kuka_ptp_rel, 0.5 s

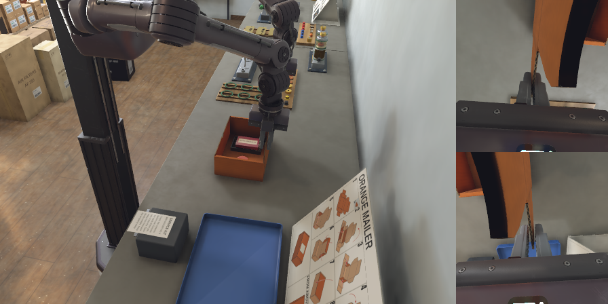R joints 100 25 -124 78 -63 16 54, 553 -172 196, -3 0 -100, 100 0 -3, 10. L joints 94 28 -114 77 -70 9 50, 553 178 197, -3 0 -100, -100 -1 3, 3. Torso joints 948. Base. Camera 622 -1048 851, -16 77 -62, 98 21 1

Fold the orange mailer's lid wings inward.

R: PTP_REL {A1 -0.42, A2 0.63, A3 0.82, A4 0.45, A5 -0.47, A6 -0.73, A7 3.05}
R: GRIP(0.0)
L: PTP_REL {A1 -0.39, A2 -0.09, A3 0.66, A4 -0.05, A5 -0.68, A6 -0.45, A7 2.75}
L: GRIP(0.1)
